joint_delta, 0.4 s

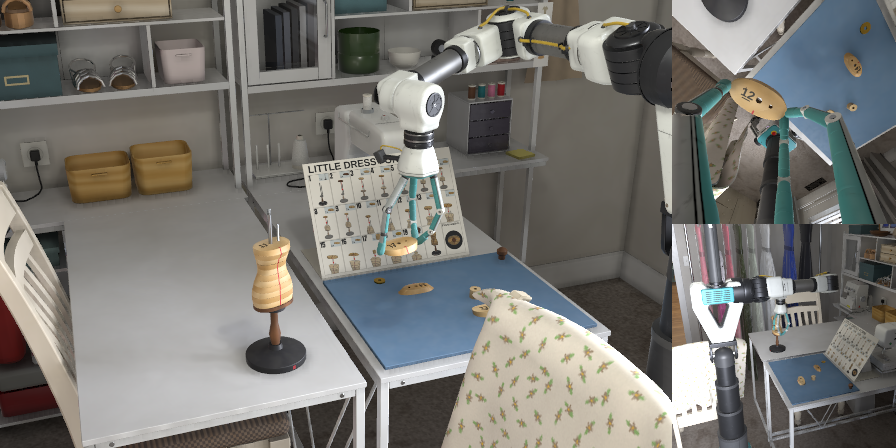R joints 67 89 -82 114 -97 77 9, 354 -413 1014, 0 0 -100, -96 -29 0, 56, tips 0 -92 200, 5 4 199, -5 3 199. Torso joints 513. Base. Camera 1000 980 1698, -30 -87 -39, -95 33 -1

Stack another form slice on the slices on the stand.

R617380553334543666413485t500507502i492494497m508495497 T501 B500500500
